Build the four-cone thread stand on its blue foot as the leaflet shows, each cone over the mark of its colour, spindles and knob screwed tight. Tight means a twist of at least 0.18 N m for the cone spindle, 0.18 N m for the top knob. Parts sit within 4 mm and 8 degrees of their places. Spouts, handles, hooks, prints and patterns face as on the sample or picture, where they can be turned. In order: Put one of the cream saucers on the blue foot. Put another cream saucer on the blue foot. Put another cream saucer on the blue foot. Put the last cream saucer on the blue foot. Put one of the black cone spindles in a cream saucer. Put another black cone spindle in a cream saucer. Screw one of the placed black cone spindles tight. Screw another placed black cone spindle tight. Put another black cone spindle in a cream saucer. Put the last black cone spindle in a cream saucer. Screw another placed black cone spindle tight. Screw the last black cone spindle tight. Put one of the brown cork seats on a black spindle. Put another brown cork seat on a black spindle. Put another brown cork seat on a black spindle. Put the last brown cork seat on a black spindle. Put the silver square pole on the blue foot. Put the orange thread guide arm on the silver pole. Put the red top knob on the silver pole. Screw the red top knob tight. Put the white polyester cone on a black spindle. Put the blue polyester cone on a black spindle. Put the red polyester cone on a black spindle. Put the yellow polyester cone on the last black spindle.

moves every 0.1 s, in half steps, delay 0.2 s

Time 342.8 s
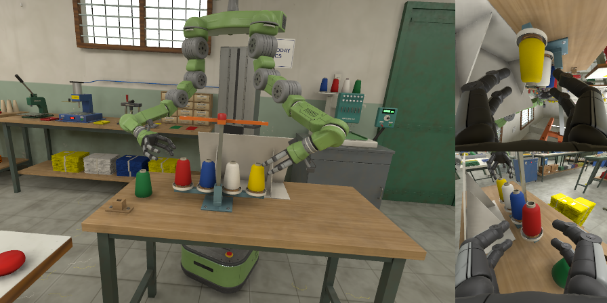C514 R440565495578537449445501417069t519457646i518543646m482544646r482457646e435513584 L550565470431561538452500412069t519543646i518457646m482457647r482543647e565496511

done
